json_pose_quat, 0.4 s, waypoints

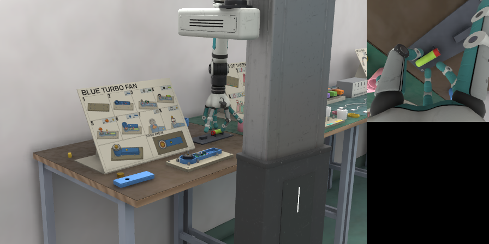R 457 -215 41, 0 0 -100, 99 14 0, 42, tips 0 -29 147, 111 -36 131, 17 24 147, -17 24 147, -113 -37 129. Base. Camera -951 1024 518, 78 -58 -24, -60 -80 1
{"arm": {"position": [0.457, -0.215, 0.041], "rotation": [0.000, 0.656, 0.755, 0.000], "gripper": 0.042, "thumb": [0.000, -0.029, 0.147], "index": [0.111, -0.036, 0.131], "middle": [0.017, 0.024, 0.147], "ring": [-0.017, 0.024, 0.147], "little": [-0.113, -0.037, 0.129]}, "base": [0.000, 0.000, 0.000]}

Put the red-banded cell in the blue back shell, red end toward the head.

{"arm": {"position": [0.457, -0.215, 0.029], "rotation": [0.001, 0.657, 0.754, 0.000], "gripper": 0.027, "thumb": [0.000, -0.021, 0.147], "index": [0.113, -0.037, 0.129], "middle": [0.012, 0.016, 0.147], "ring": [-0.013, 0.018, 0.147], "little": [-0.112, -0.036, 0.130]}}
